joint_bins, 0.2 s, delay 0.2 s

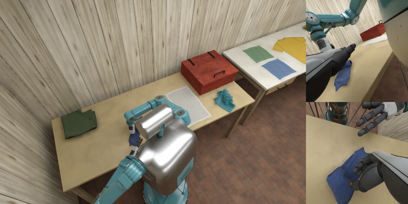R joints 72 21 -82 99 70 -89 -45, 421 -79 880, 28 -46 -84, -43 73 -54, 25, tips 15 27 125, 21 67 126, 4 67 126. L joints 26 55 -74 131 28 -17 24, 249 28 855, -6 -52 -85, -51 75 -42, 29, tips 56 -104 74, 27 -144 96, 4 -153 102. Torso joints 319. Base. Camera -281 397 2299, 43 -44 -78, -75 -66 -4

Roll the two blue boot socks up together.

122 139 140 126 143 138 116 66 128 128 128 128 128 128 128 128 128 128 128 128 128 128 128 128 78 128 128 128 128 128 128 128 128 128 128 128 128 128
